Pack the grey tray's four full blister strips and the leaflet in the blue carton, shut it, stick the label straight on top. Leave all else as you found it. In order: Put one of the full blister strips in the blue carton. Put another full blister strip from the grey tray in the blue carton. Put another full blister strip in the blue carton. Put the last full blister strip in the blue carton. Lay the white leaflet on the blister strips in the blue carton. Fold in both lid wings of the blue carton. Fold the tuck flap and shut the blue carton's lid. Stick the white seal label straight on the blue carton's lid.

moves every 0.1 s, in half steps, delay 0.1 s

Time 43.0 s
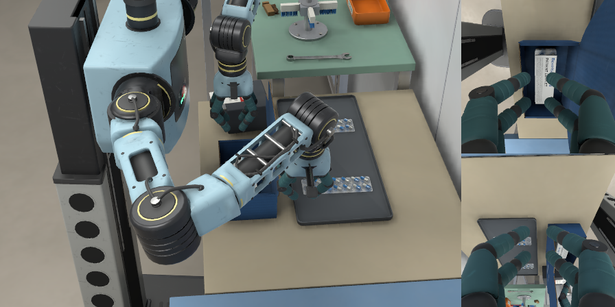C539 R525741517499595531400500496019t519482631i519518631m481518631r481482631e467702453 L493752584500600500600500503020t519519631i519482631m481482631r481518631e513661649

hold
Lt500499500
Lm500500501
Le496494498
hold
Li500500501
hold
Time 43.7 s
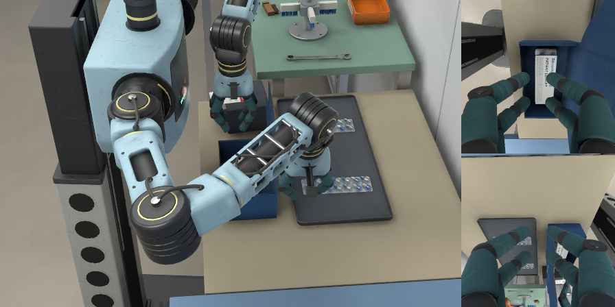C539 R525741517499595531400500496019t519482631i519518631m481518631r481482631e467702453 L493752584500600500600500503019t519518631i519482631m481482631r481518631e512661649

hold
B498499502
B491494506
L496498502 B480488513
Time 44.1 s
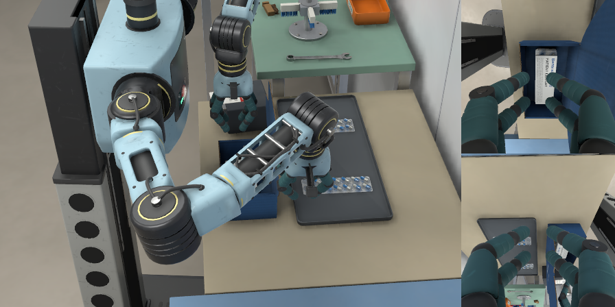C539 R525742517498595531400500495019t519482631i519518631m481518631r481482631e466702453 L493752584499600500600501504020t519518631i519482631m481482631r481518631e510661649

L492498501 B469481520
B461475527
B454470531
B448467535
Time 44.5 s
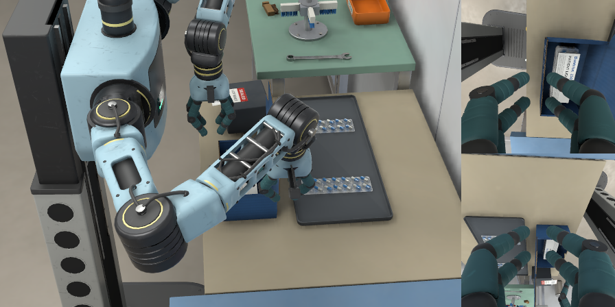C539 R512741515496595531401500488019t519482631i519518631m481518631r481482631e459702446 L475752580500600500599500511020t519518631i519482631m481482631r481518631e489660645

B445464537
B444463539
B445464538
B448466536
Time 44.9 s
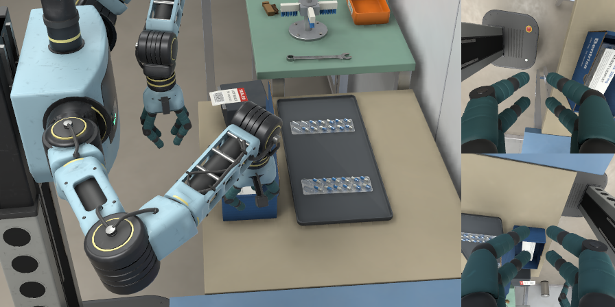C539 R495741509493595530403500477019t519482631i519518631m481518631r481482631e450702436 L451752570500600500597500522020t519518631i519482631m481482631r481518631e457661637

R500500502 B453469532
B460474528
B468480522
B477486516
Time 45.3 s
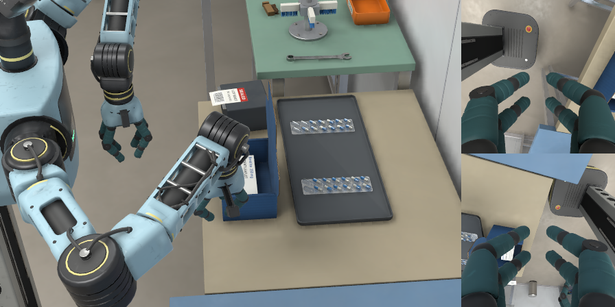C539 R482741504491595530405500469019t519482631i519518631m481518631r481482631e444702428 L433752560500600500595500530020t519518631i519482631m481482631r481518631e434661629

B487492508
hold
hold
hold
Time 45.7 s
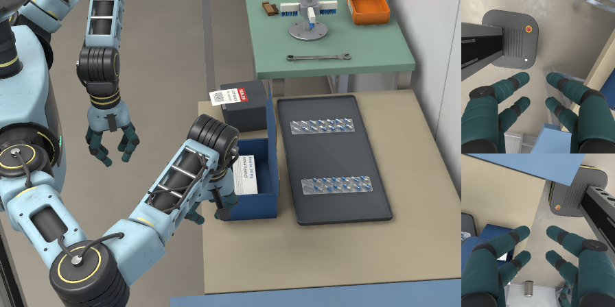C539 R480741503490595529405500468019t519482631i519518631m481518631r481482631e443702426 L431752559500600500595500532020t519518631i519482631m481482631r481518631e430661627

hold
hold
R511498509 L509498509
R534500521502502500500 L528496526498502498500
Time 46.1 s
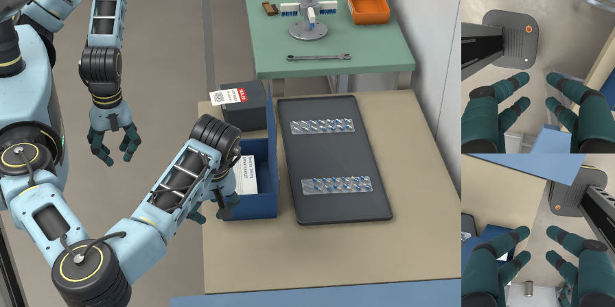C539 R481741503490595529405500468019t519482631i519518631m481518631r481482631e443702426 L431752559500600500595500532020t519518631i519482631m481482631r481518631e430661627

R568504542506506501500 L561494551492502499500
R596506558512512503500 L585490571488504497500
R613510570522522504500 L600488583482508498500
R617514576530532503500 L607488591480510496500
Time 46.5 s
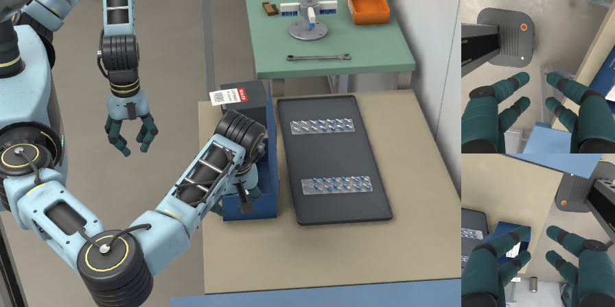C539 R495742512490593536404499473019t519482631i519518631m481518631r481482631e453703434 L444750569500600493596502529020t519518631i519482631m481482631r481518631e424667641

R611522576536536503500e546520546 L611488592475512494500
R597528571534536503500e540520545 L613486594475512492500
R571528556526528502500 L613486594473512492500
R544524538516518501500 L613488596471512493500
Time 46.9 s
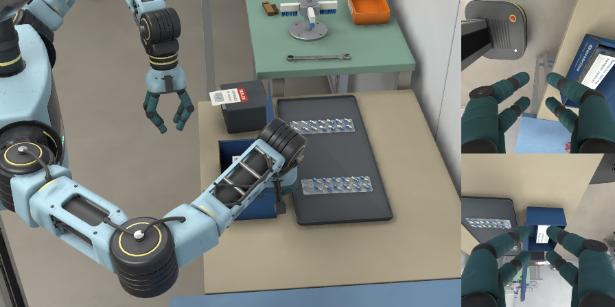C539 R513747525495584554400499492019t519482631i519518631m481518631r481482631e460707442 L463748584502597478598503522019t519518631i519482631m481482631r481518631e416678656

R520514520 L613490596471514493500
R507506509504504498500 L615488594469514491500
R500500502 L615488592471512491500
L617488592471512491500
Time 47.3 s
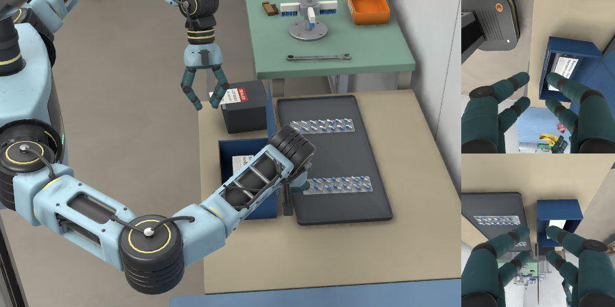C539 R515748528498582557400500496019t519482631i519518631m481518631r481482631e461708443 L483746600503592460599503513019t519518631i519482631m481482631r481518631e415687659

L617492590473512492500
L616498584475510492500
L607508569481508494500
L591516550486506495500
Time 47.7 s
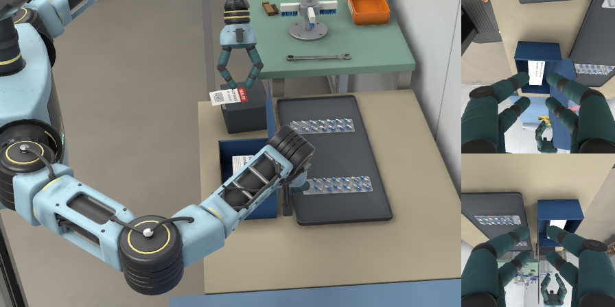C539 R516748528498582557400500496019t519482631i519518631m481518631r481482631e461708443 L502746615502584446600502506019t519518631i519482631m481482631r481518631e425693654

L563516526489504495500
L537514509
hold
L504504498
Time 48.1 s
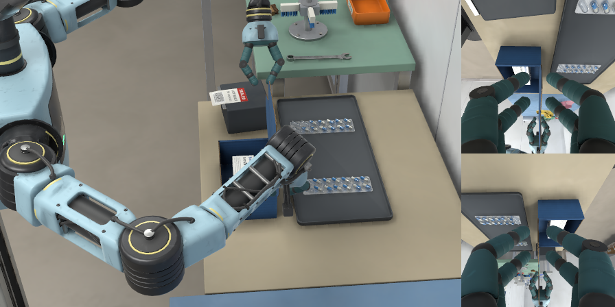C539 R516748527498582557400500496019t519482631i519518631m481518631r481482631e461708443 L511748619502582442600500504019t519518631i519482631m481482631r481518631e433697648

hold
L498500498
hold
hold
hold
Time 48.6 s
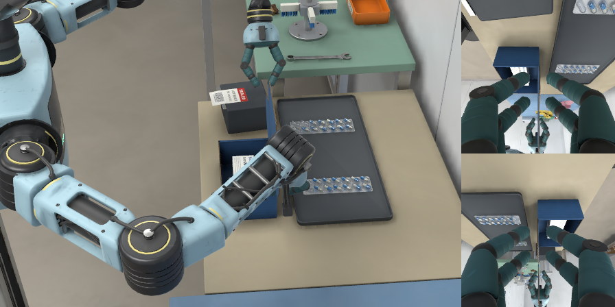C539 R515748527498582557400500496019t519482631i519518631m481518631r481482631e461708443 L511749619503582443600500505019t519518631i519482631m481482631r481518631e433697648

hold
R498498498 L498496498
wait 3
R498504504 L497504494
R499512508 L499512490
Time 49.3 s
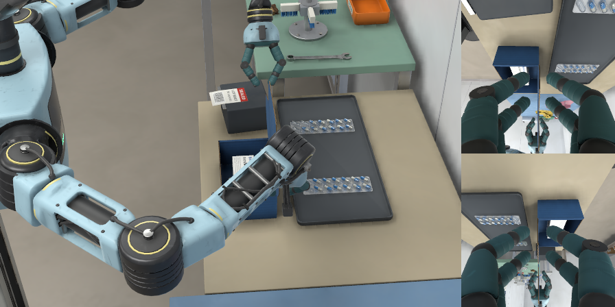C539 R516748527498582557400500496019t519482631i519518631m481518631r481482631e461708443 L511748619503582443600500505019t519518631i519482631m481482631r481518631e433697648

R497524516 L500524482
R498532520t500505500i500496500m500496500r500504500 L502532478t500495500i500506500m500506500r500495500
R498536524502502500500 L502536474
R498534524t500505500i500496500m500496500 L502534476i500506500m500506500r500495500
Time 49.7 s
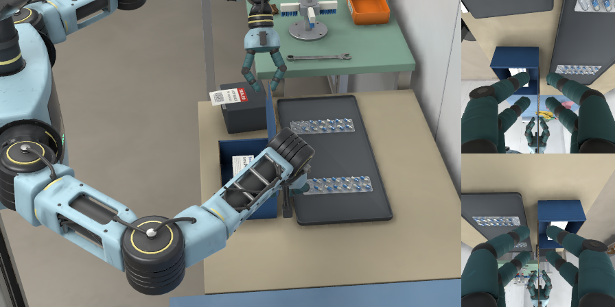C539 R516753530498582557400500496016t519484631i519517631m481517631r481483631e462710445 L512753616503582443600500505015t519516631i519484632m481484632r481516631e434699647

R498526518t500505500i500496500m500496500r500504500 L498526480t500495500i500506500m500506500r500494500
R497516510t500505500i500496500m500496500r500504500 L499516488500500500500t500495500i500506500m500506500r500495500
R498508504t500505500i500496500m500496500r500504500 Li500506500m500506500r500495500
R498502502t500506500i500496500m500496500r500504500 L498502496t500495500i500506500m500506500r500494500
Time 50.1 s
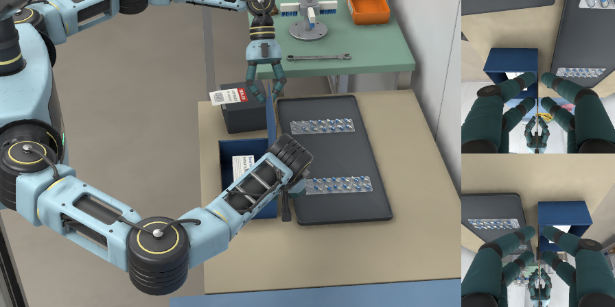C539 R516757533498582558400500497005t519491631i519512631m481512631r481488631e463712446 L512757613503582443600500505002t519510631i519491632m481491632r481510631e435701646

Ri500496500m500496500r500504500 Lt500495500
Ri500496500m500496500r500504500 Lt500498499i500504498m500505498r500496498
Ri500495500m500496500r500504500 Li500505497m500505497r500495497
R498498500500502500500i500495500m500498500r500504500 L496500500500498500500e502492496
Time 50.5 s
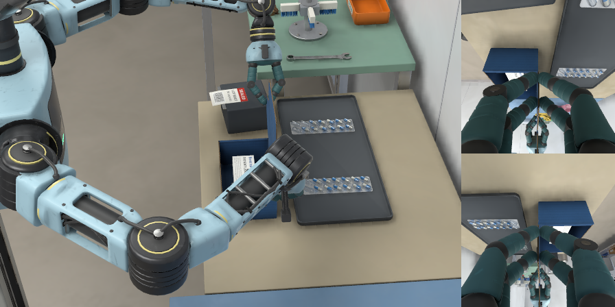C539 R516757533498582558400500497000t519495632i519509631m481508631r481492631e463712446 L513757612503582442600500505000t519507631i519494632m481493632r481508632e435701646

R492498501500510500500t500504498i500496498m500496498r500504498e497494494 L492500499500490500500m500505497e491490509
R486500501500522500500t500505498i500496498 L486500499500476500500t500498499
R474500502500542500500i500496497 L474500496500456500500
R462500505500560500500m500496498 L463500493500440500500
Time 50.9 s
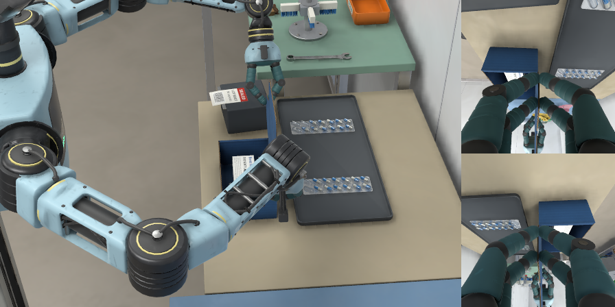C539 R515757533503582558400500505000t519495631i519508631m481507631r481493631e461710443 L512758612507582443599500513000t519508631i519495631m481493631r481508631e430698650

R455500510500570500500 L455500488500430500500
R453502516500572500500 L452500482500430500500
R456502522500570502500 L455500474498432500500
R458502528500566502500t500503498i500496498 L457500470498436500500r500495498
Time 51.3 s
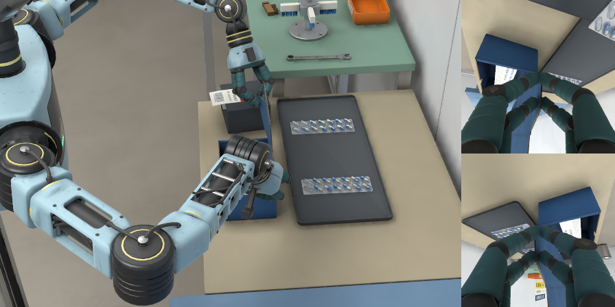C539 R508758535526582551410501544000t519496631i519509631m481507630r481492631e458709439 L505758611529582451586499551000t519508630i519495631m481494631r481508631e416693660

R461500530500560502500 L463500465498442500500e469472511
R465500531500552500500 L464498463498450500500e478478506
R471498533500542500500t500502499 L472498460498458500500e494492501
R477500536500534500500 L476498460498466500500e502498498
